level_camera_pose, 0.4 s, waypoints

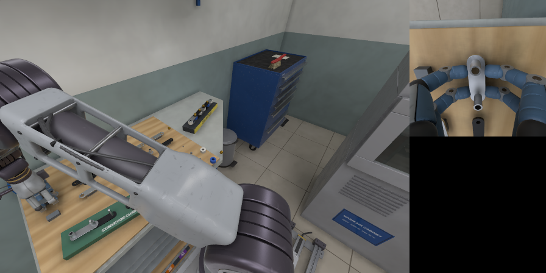R -589 590 321, 0 100 0, -75 0 66, 20, tips 18 -19 129, 18 16 129, -18 17 129, -18 -18 130. Base. Camera 604, 0 65 76, 100 0 0
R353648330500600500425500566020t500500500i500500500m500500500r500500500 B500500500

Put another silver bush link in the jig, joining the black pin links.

R359634329499600500425499566005t500504498i500493497m500492496r500509495 B500501500
